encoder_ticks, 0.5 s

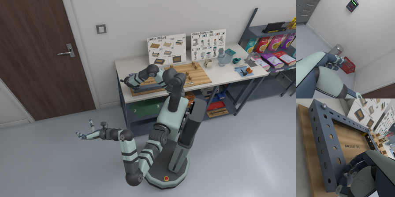R joints 143 -12 12 103 47 -51 90, 448 -243 879, 0 0 -100, -31 -95 0, 4, tips 11 27 88, 16 50 89, 5 37 54, -8 35 48. L joints 158 82 79 125 85 21 61, 462 397 1182, 93 -38 -4, -34 -88 34, 81, tips 13 10 103, 18 -89 104, 3 -89 105, -11 -90 102. Torso joints 600. Base. Camera -39 751 2081, 22 -60 -77, -92 -39 4
3677,1914,2183,3221,2587,1469,3067,4,11,27,88,16,50,89,5,37,54,-8,35,48,3851,2986,2949,3468,3011,2285,2744,81,13,10,103,18,-89,104,3,-89,105,-11,-90,102,600,0,0,2048

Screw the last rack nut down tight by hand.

3670,1914,2183,3218,2586,1461,3069,5,11,26,89,15,51,89,5,37,53,-8,35,48,3851,2985,2949,3467,3012,2284,2744,81,13,10,103,18,-89,104,3,-89,105,-11,-90,102,599,0,0,2048
